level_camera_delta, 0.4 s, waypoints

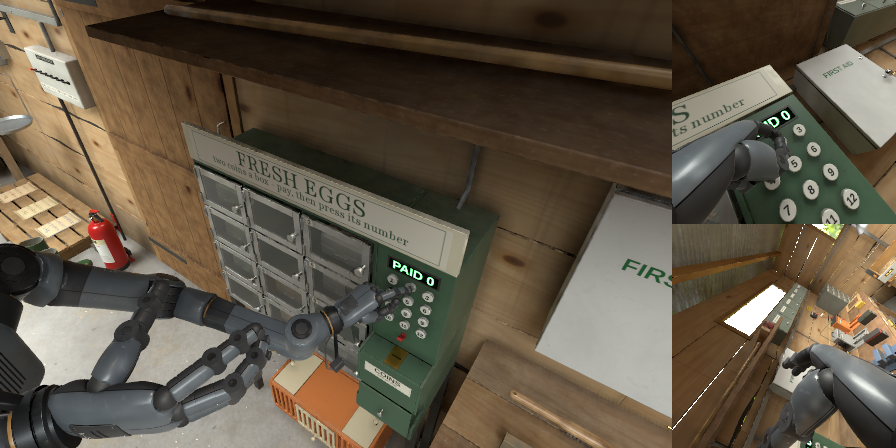R -132 307 243, 47 -16 87, 88 7 -47, 96, tips 17 -13 122, 29 106 124, 6 107 125, -18 107 121. L 116 730 600, 73 56 40, -49 83 -27, 0, tips 35 -77 95, 29 -106 122, 6 -40 65, -13 -38 60. Camera 1930, -1 63 78, 100 2 0

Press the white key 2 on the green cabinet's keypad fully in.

R503501504500500500500 L489510490499499502500t500500501i500494499m500500501r500500500
